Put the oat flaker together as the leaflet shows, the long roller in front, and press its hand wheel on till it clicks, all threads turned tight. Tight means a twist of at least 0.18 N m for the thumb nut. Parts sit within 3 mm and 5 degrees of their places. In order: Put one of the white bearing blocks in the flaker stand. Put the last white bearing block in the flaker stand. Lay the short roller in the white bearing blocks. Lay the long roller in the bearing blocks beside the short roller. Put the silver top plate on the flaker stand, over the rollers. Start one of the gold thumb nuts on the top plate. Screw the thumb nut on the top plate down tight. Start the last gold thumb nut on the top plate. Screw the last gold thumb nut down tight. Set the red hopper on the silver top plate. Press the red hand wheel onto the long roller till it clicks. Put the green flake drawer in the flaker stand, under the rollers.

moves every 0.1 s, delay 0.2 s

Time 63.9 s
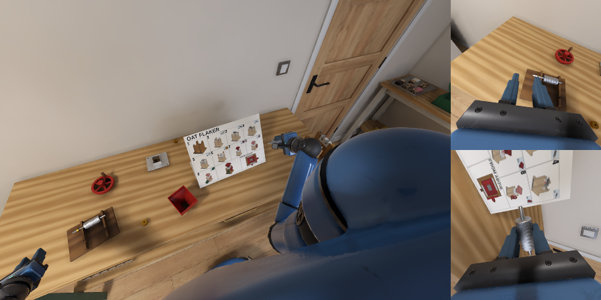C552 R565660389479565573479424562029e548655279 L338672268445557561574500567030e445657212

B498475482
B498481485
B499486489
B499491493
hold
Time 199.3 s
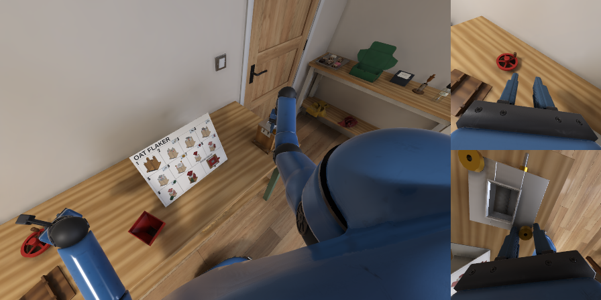C552 R569670415500600501593500463031e555621336 L353657291422557526532500595033e444656218

hold
hold
hold
hold
R501499499500504500500
R501499499500522500492
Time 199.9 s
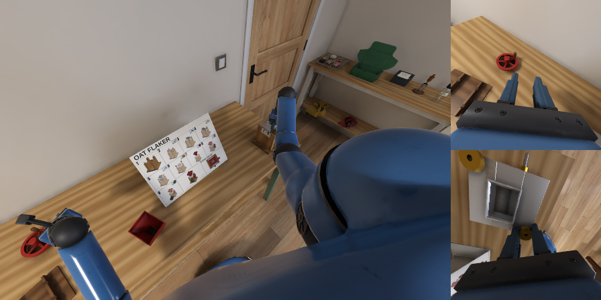C552 R568670415500600501593500463026e555621336 L353657291422557526532500595033e444656218

R500499499500541500500
R500499499500550500500
R500499499500551500500
R500499499500551500500
R500499499500551500500
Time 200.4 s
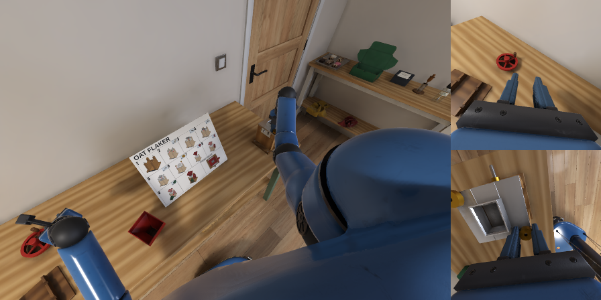C552 R568670415500600501554500416026e555621336 L353657291422557526532500595033e444656218

R500499499500552500500
R500499499500552501500
R500499499500551501500
R501499499500551500500
R501499500500551500500
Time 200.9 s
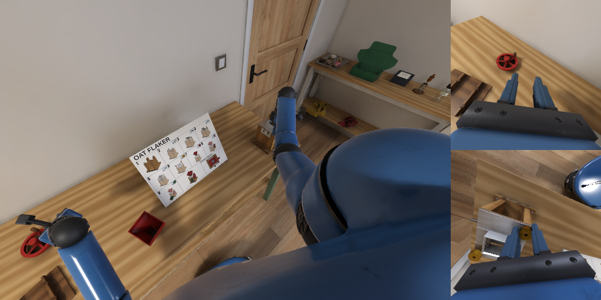C552 R568671414500600500461500408026e555621336 L353657291422557526532500595033e444656218

R500499500500552500500
R500499500500551500500
R500499500500551500500
R501499500501551500500
R501499500501551500500
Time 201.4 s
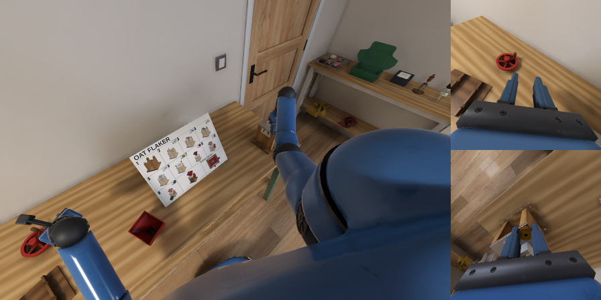C552 R568671415500600500402500481026e555621336 L353657291422557526532500595033e444656218

R501499500500552500500
R501499500500552500500
R501499500501552500500
R501499500501551500500
R501499500500551500500
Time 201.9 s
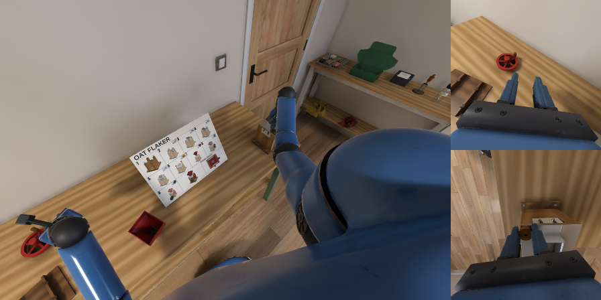C552 R569671415500600500429500571026e555621336 L353657291422557526532500595033e444656218

R501499500500551500500
R501499500501551500500
R501499499501552500500
R501499499500552500500
R501499499500551500500
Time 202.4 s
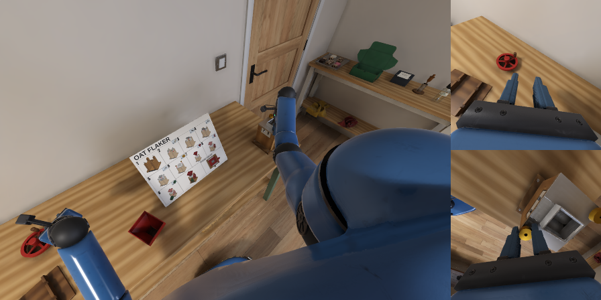C552 R568671415500600500518500598026e555621336 L353657291422557526532500595033e444656218

R501499499501551500500
R501499499501552500500
R501499499500552500500
R501499499500548500500
R501499499500530500500
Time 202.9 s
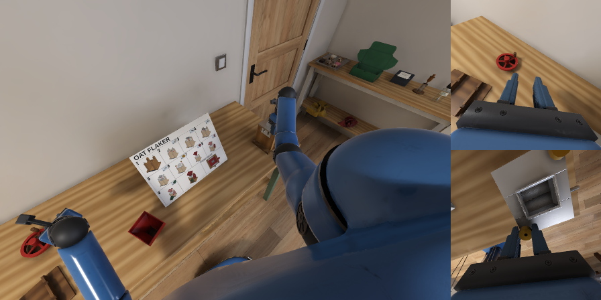C552 R568671414500600500592500539026e555621336 L353657291422557526532500595033e444656218

hold
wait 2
R501499499500500500510
R501499499500500500505
hold
hold
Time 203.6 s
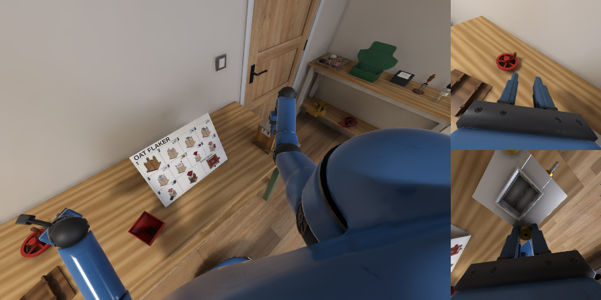C552 R569671415500600500600500504026e555621336 L353657291422557526532500595033e444656218

R500499499
hold
R499500500500488500500
R499500500500467500500
R500500500500453500500
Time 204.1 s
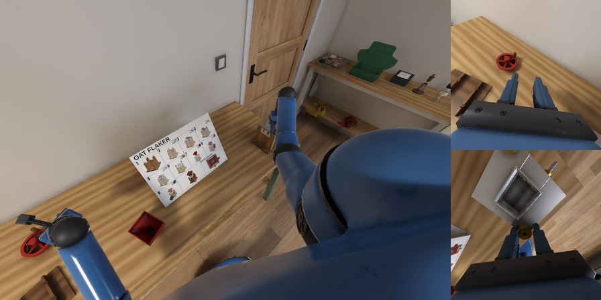C552 R569670415500600500600500506031e555621336 L353657291422557526532500595033e444656218

R500500500500449499500
R500499500500449499500
R500499499500449500500
R500500499500449500500
R500500500500449500500
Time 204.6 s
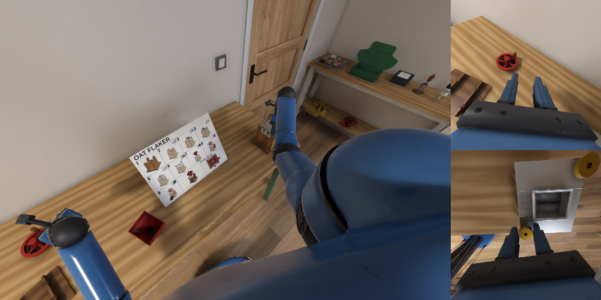C552 R568670415500600501550499586031e555621336 L353657291422557526532500595033e444656218

R500500500500448500500
R501499500499448500500
R500500500499449500500
R500499500500449500500
R500500500500449500500
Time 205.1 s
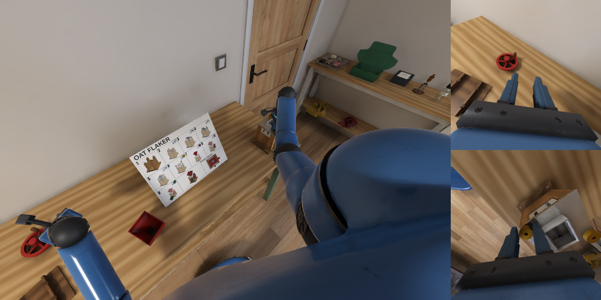C552 R569670415500600500465500594031e555621336 L353657291422557526532500595033e444656218

R500500500500449500500
R500499499500449500500
R500499499500449500500
R500500500500448500500
R500500500500448500500
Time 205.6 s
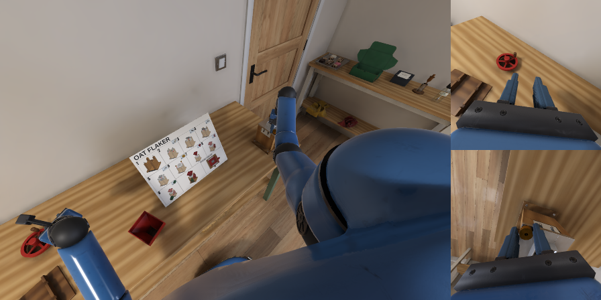C552 R569670414500600500403500524031e555621336 L353657291422557526532500595033e444656218

R500499500500449500500
R500499500500449500500
R500500500500449500500
R500500500500449500500
R500499500500449500500
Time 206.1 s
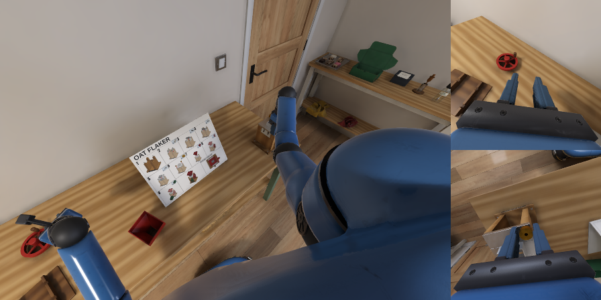C552 R569670415500600500426500433031e555621336 L353657291422557526532500595033e444656218

R500499499501449500500
R500500499501448500500
R500500500500448499500
R500500500500449499500
R500500500500449500500
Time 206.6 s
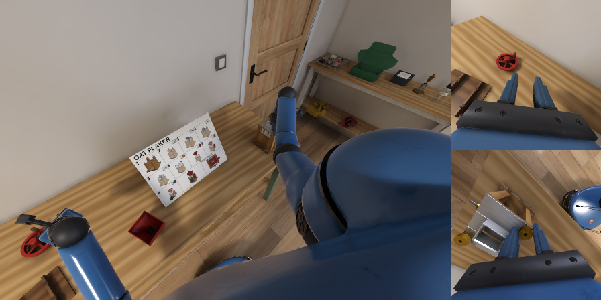C552 R569670414500600501514501401031e555621336 L353657291422557526532500595033e444656218

R500500500500449500500
R500499500500449500500
R500499499500460500500
R500500499500481500500
hold
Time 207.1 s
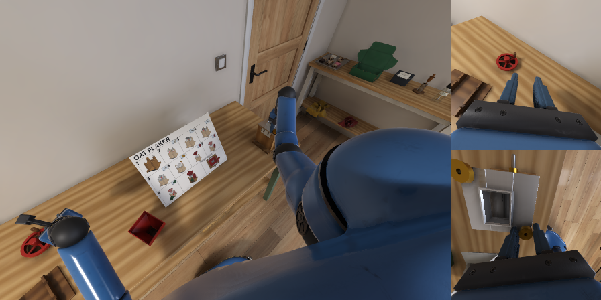C552 R568670415500600500589500454031e555621336 L353657291422557526532500595033e444656218

R500500500
R500499500500500500500
hold
hold
R500500500500500500490
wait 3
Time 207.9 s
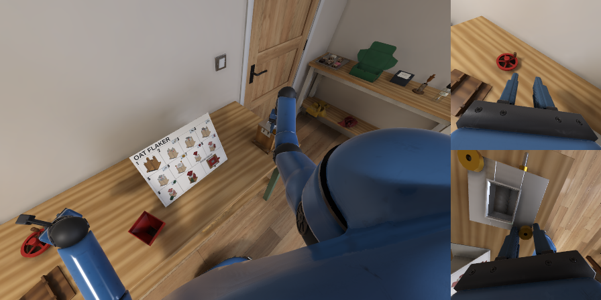C552 R568670415500600500593500462031e555621336 L353657291422557526532500595033e444656218

hold
R501500500500500500494
R501500500500513500500
R501500500500535500500
R501500500500550500500
R501500500500554500500
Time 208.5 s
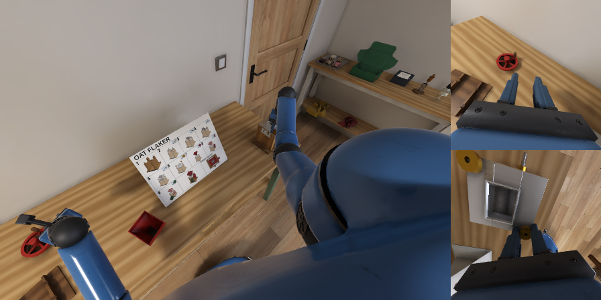C552 R569670415500600500586500449024e555621336 L353657291422557526532500595033e444656218

R501500500500555500500
R501500500500555500500
R501499499500555500500
R501499499500555500500
R501499499500555500500
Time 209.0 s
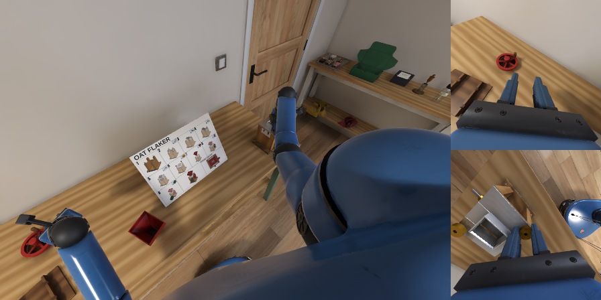C552 R569670415500600500511500401024e555621336 L353657291422557526532500595033e444656218

R501499499500555500500
R501499499500555500500
R501499499500555500500
R501499499500555500500
R501499499500555500500
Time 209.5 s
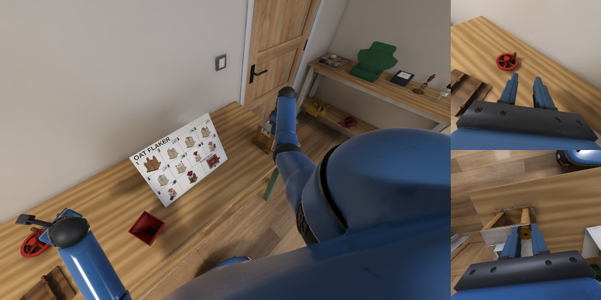C552 R569670414500600500420500440024e555621336 L353657291422557526532500595033e444656218

R501499499501555500500
R501499499501555500500
R501499499500555500500
R501499499500555500500
R501499499500555500500
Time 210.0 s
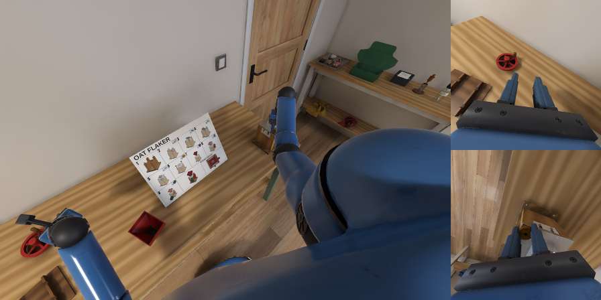C552 R569671414500600500408500540024e555621336 L353657291422557526532500595033e444656218

R501499499500555500500
R501499499501555500500
R501499499501555500500
R501499499501555500500
R501499499501556500500
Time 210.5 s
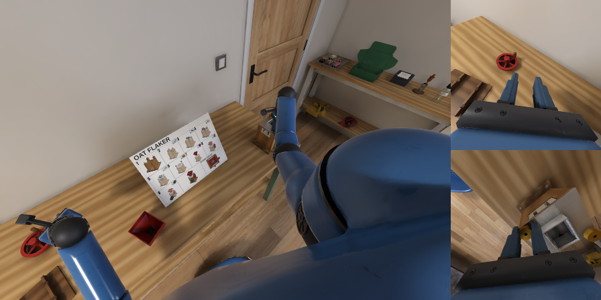C552 R569671414500600500488500599024e555621336 L353657291422557526532500595033e444656218

R501499499501555500500
R501499500500555500500
R501499500500555500500
R501499500501555500500
R501499500501543500500
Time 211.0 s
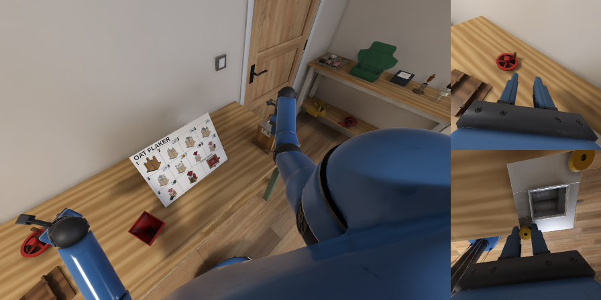C552 R569671414500600500580500560024e555621336 L353657291422557526532500595033e444656218

R501499500500521500500
hold
hold
R501499500500499500510
R501499500500499500507
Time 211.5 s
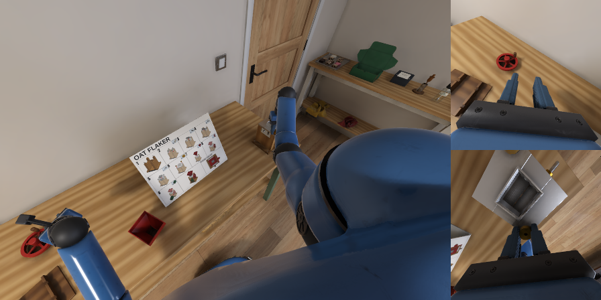C552 R569671415500600500600500504024e555621336 L353657291422557526532500595033e444656218

hold
hold
hold
hold
R499499499500496500500
R499499499500478500500
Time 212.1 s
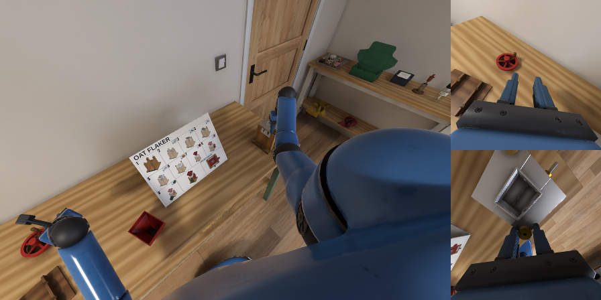C552 R569671415500600500600500504031e555621336 L353657291422557526532500595033e444656218

R500500500500459500500
R500500500500451500500
R500500500500449500500
R500500500500449500500
R500500500500449500500
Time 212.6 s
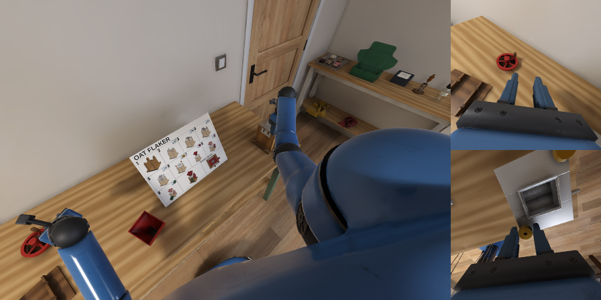C552 R569670415500600500579500561031e555621336 L353657291422557526532500595033e444656218

R500499499500449500500
R500499499500449500500
R500500500500449500500
R500500500500449500500
R500499500500448500500
